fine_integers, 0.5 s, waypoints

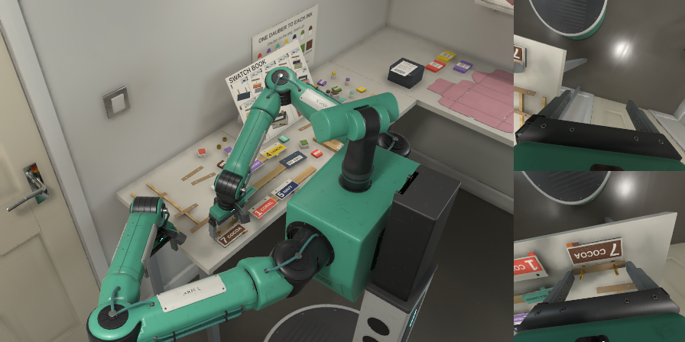R 445 59 835, 16 -2 -99, 10 99 -1, 99. L 462 321 912, -1 -1 -100, 0 100 -1, 106. Base. Camera -286 839 2055, 45 -58 -68, -79 -61 0
44506,5864,83532,1527,29741,-215,9939,46214,32085,91219,72,-31330,187,10644,0,0,0

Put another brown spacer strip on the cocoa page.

44466,5806,82449,1522,29737,-213,9642,46203,32096,91217,71,-31331,190,10644,7,5,-3
